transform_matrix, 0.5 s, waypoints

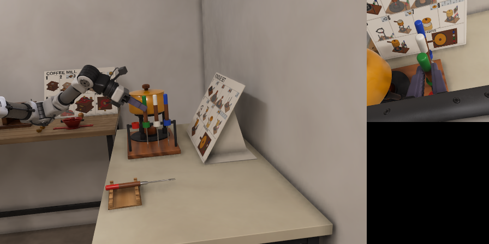R 809 102 185, 82 2 -57, 3 -100 1, 14. Base. Camera 810 -1151 445, 11 96 -25, 99 -13 -6
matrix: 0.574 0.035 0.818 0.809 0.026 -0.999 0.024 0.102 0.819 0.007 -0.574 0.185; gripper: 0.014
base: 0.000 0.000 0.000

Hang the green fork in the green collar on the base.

matrix: 0.578 0.034 0.815 0.809 0.028 -0.999 0.022 0.102 0.816 0.011 -0.578 0.184; gripper: 0.027
